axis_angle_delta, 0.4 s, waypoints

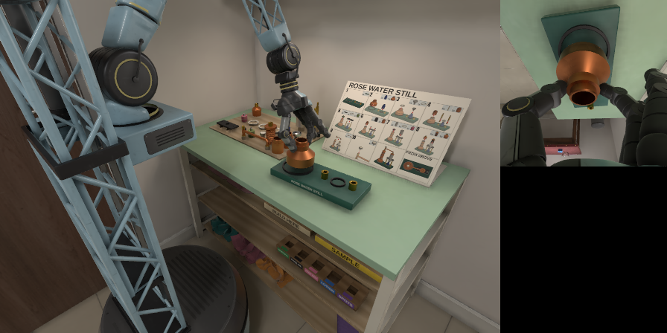R 489 -267 886, -4 -32 -95, 98 -18 2, 48, tips 0 -37 176, 30 102 174, 0 34 177, -30 102 174. Base. Camera -205 -707 1285, 60 61 -52, 68 -73 -5

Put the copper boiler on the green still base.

position: 0.3 1.1 -1.9; rotation: -0.98 0.20 0.00 1.5; gripper: 3.3; thumb: 0.0 1.1 -0.3; index: 0.0 0.0 0.0; middle: 0.0 -1.7 -0.4; ring: 0.0 0.5 -0.3
base: 0.0 0.0 0.0
